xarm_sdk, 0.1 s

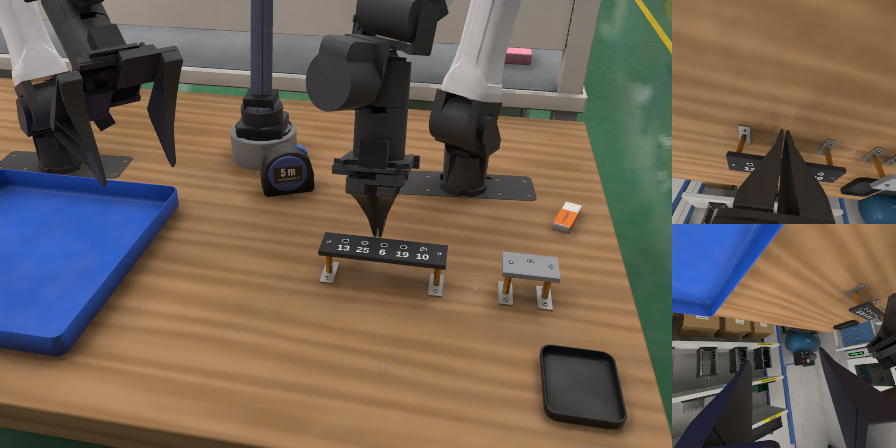R 297 -72 137, 58 54 -61, -70 72 -3, 75. L 237 188 37, 33 -1 -94, 9 100 2, 3. Camera 892 211 469, -83 -9 -55, -11 99 0
right.set_servo_cartesian([296.9, -71.8, 136.9, -177.2, 52.6, -133.5])
right.set_gripper_position(850)
left.set_servo_cartesian([237.4, 187.9, 37.2, 179.1, 19.2, 174.7])
left.set_gripper_position(39)

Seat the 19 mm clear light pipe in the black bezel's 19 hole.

right.set_servo_cartesian([296.9, -71.8, 137.0, -177.2, 52.6, -133.6])
left.set_servo_cartesian([238.0, 187.8, 37.0, 179.1, 19.3, 174.7])
left.set_gripper_position(24)
